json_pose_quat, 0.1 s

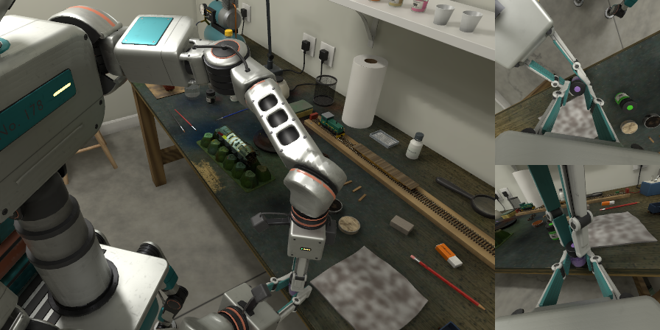R 640 -12 23, 51 78 -36, 84 -55 1, 32. L 641 -9 64, 0 0 -100, -9 100 0, 34. Camera 642 -446 706, -19 75 -64, 97 25 0
{"right": {"position": [0.640, -0.012, 0.023], "rotation": [0.267, -0.724, -0.394, -0.499], "gripper": 0.032}, "left": {"position": [0.641, -0.009, 0.064], "rotation": [0.002, 0.047, -0.999, 0.001], "gripper": 0.034}}

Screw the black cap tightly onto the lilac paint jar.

{"right": {"position": [0.639, -0.013, 0.022], "rotation": [0.273, -0.721, -0.401, -0.494], "gripper": 0.023}, "left": {"position": [0.641, -0.007, 0.055], "rotation": [0.002, 0.033, -0.999, -0.001], "gripper": 0.000}}
